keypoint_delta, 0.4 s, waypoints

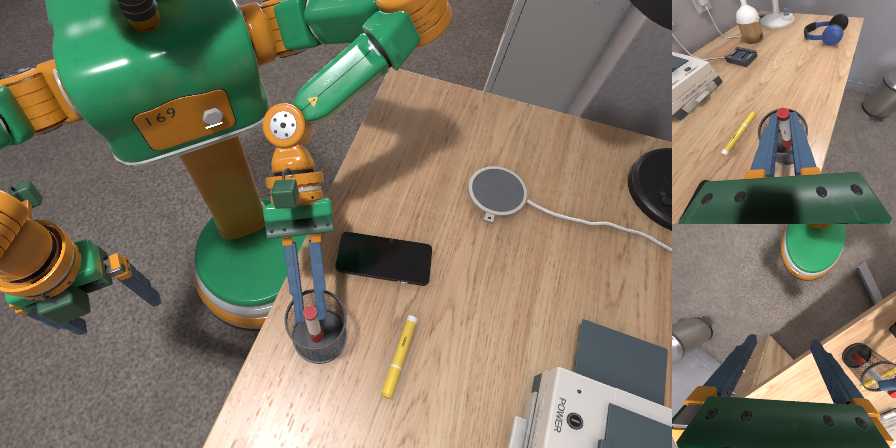R -283 521 159, 0 100 0, 92 0 38, 80. L -47 546 166, 9 56 -82, -99 0 -11, 15. Camera 672, -2 88 47, 100 3 0

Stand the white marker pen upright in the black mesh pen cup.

R500500500 L500500499515501502485501498
